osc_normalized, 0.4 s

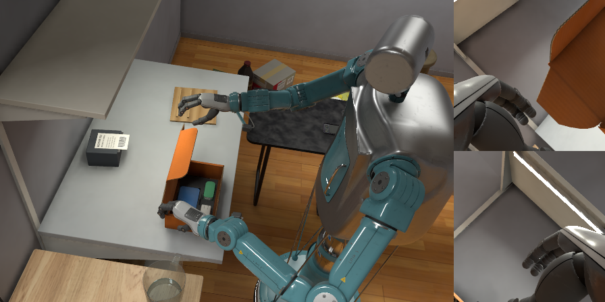R 584 -88 1115, 68 9 -72, 72 12 69, 45, tips 15 16 124, 21 77 125, 4 77 125. L 569 214 988, 47 -20 -86, -79 34 -51, 45, tips 15 -16 124, 21 -77 125, 4 -76 125. Base. Camera 427 923 2054, 2 -69 -73, -99 -13 10

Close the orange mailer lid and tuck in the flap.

[0.210, -0.464, -0.223, -0.072, 0.260, 0.266, 0.06, 0.000, 0.000, 0.000, 0.000, 0.000, 0.000, 0.000, 0.000, 0.000, 0.371, -0.085, 0.071, 0.012, 0.018, 0.020, 0.06, 0.000, 0.000, 0.000, 0.000, 0.000, 0.000, 0.000, 0.000, 0.000, 0.000, 0.000, 0.000]
